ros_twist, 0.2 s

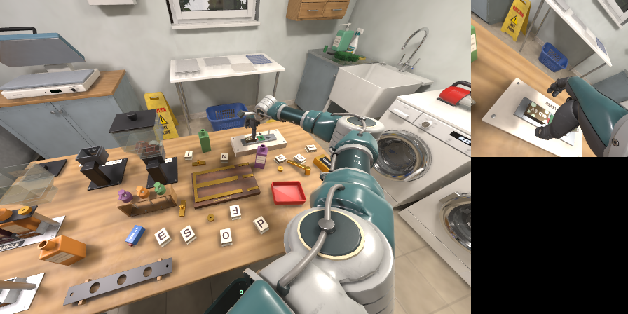R 561 -560 114, 0 0 -100, 90 -44 0, 77, tips 15 1 124, 24 92 125, 7 93 126, -10 40 66, -21 39 60. Base. Head -41 47. Camera 113 -59 634, 51 -45 -73, -66 -75 0

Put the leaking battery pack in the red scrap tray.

twist: {linear: {x: 0.000, y: 0.004, z: -0.084}, angular: {x: 0.00, y: 0.06, z: 0.00}}
gripper: {position: 0.060}
thumb: {thumb_x: 0.000, thumb_y: 0.043, thumb_z: 0.000}
index: {index_x: 0.000, index_y: -0.049, index_z: 0.000}
middle: {middle_x: 0.000, middle_y: -0.048, middle_z: 0.000}
ring: {ring_x: 0.000, ring_y: 0.000, ring_z: 0.000}
little: {little_x: 0.000, little_y: 0.000, little_z: 0.000}
cmd_vel: {linear: {x: 0.000, y: 0.000}, angular: {z: 0.00}}
head: {pan: 0.00, tilt: 0.00}
